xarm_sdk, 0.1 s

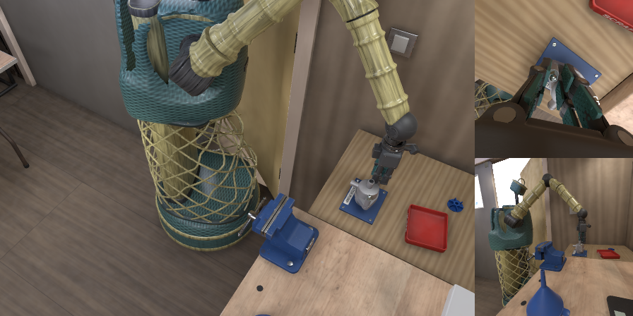R 720 -343 103, 0 0 -100, 0 -100 0, 19. Base. Camera 468 -1265 1199, -15 62 -77, 97 23 0
arm.set_servo_cartesian([720.1, -343.3, 103.1, -179.9, -0.1, -0.3])
arm.set_gripper_position(144)
base.move(0.0, 0.0, 0.0)

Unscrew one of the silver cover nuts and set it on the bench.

arm.set_servo_cartesian([720.1, -342.7, 103.7, -179.9, 0.0, -0.2])
arm.set_gripper_position(0)
base.move(-0.1, 0.0, 0.0)
